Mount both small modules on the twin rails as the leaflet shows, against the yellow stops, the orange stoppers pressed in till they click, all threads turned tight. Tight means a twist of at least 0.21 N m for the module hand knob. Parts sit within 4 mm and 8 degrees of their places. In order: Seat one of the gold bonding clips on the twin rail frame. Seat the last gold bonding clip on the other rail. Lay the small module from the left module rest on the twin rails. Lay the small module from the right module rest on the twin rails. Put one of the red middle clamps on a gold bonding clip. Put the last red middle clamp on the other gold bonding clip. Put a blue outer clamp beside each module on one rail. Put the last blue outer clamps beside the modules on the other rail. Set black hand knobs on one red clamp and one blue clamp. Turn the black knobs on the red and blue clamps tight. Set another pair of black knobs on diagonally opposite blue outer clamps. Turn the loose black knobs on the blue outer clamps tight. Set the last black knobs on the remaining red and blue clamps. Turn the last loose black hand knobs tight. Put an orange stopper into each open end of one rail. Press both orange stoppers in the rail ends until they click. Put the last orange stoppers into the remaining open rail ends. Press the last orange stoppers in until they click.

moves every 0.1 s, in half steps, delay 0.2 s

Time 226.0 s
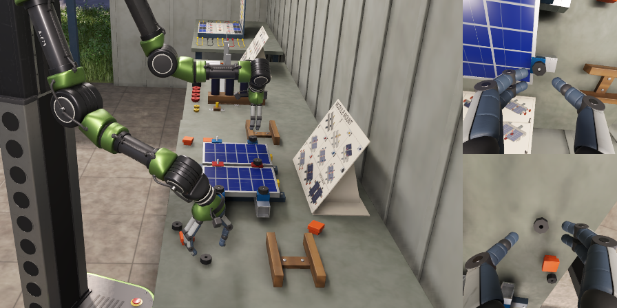C525 R489699536500600500409500459069t500456645i512543646m488543647e400613564 L526675708500600500494500600038t500528645i512473646m488473646e441611685

R499532502501488498500t500512500i500488500m500488500
R499546502500486500500t500512500i500488500m500488500
R497550501500488500500t500512500i500488500m500488500
R497542501500492500500t500512500i500488500m500488500
R497528501t500512500i500488500m500488500
Rt500512500i500488500m500488500
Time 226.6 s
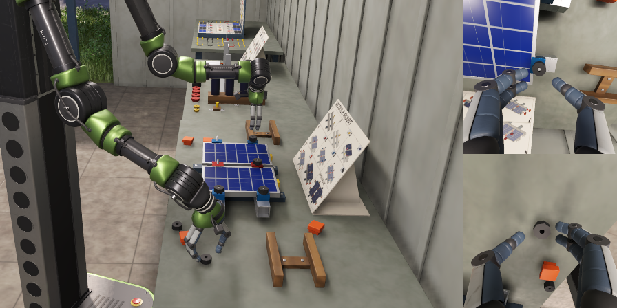C525 R489707536500600500412500452044t500469645i512530647m488530647e405611561 L527675708500600500494500600038t500528645i512473646m488473646e442611685

R497504501t500502499i500498499m500498499
Rt500507497i500494498m500494498
Rt500513495i500490497m500490497
Rt500516494i500488496m500488496
Rm500488496
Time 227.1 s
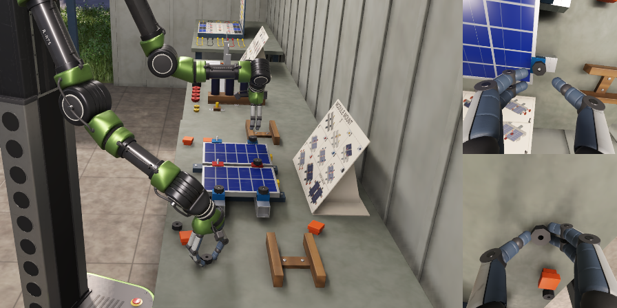C525 R489710537500600500413500451025t500479645i512521646m488521646e406610561 L526675708500600500494500600038t500528645i512473646m488473646e441611685

Ri500488496m500487496
hold
R497494501 L493494489501494491500t500509500i500491500m500491500
R497486501 L481490470503482476500t500516500i500484500m500484500
R497476501 L464488436500464461500
R496464500 L444488399493442449500t500509500
